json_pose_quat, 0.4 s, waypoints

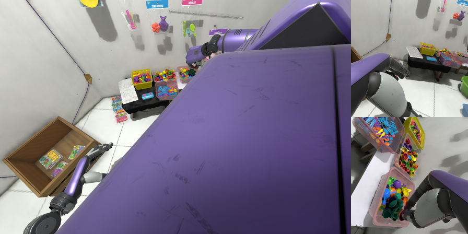R 605 -982 384, 8 -52 -85, 93 35 -13, 0, tips 27 70 217, 29 93 219, 11 79 110, -18 75 98, -39 73 89. L 587 28 349, -26 -71 -65, -91 40 -8, 168, tips 26 18 216, 37 -182 218, 7 -183 219, -22 -184 213, -49 -181 180. Camera 209 -57 1093, 28 -43 -86, -83 -56 1
{"right": {"position": [0.605, -0.982, 0.384], "rotation": [0.185, 0.532, 0.802, -0.202], "gripper": 0.000, "thumb": [0.027, 0.070, 0.217], "index": [0.029, 0.093, 0.219], "middle": [0.011, 0.079, 0.110], "ring": [-0.018, 0.075, 0.098], "little": [-0.039, 0.073, 0.089]}, "left": {"position": [0.587, 0.028, 0.349], "rotation": [0.328, 0.483, -0.771, 0.255], "gripper": 0.168, "thumb": [0.026, 0.018, 0.216], "index": [0.037, -0.182, 0.218], "middle": [0.007, -0.183, 0.219], "ring": [-0.022, -0.184, 0.213], "little": [-0.049, -0.181, 0.180]}}

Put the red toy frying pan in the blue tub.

{"right": {"position": [0.592, -0.964, 0.383], "rotation": [0.188, 0.528, 0.804, -0.198], "thumb": [0.029, 0.076, 0.215], "index": [0.030, 0.088, 0.218], "little": [-0.038, 0.072, 0.090]}}
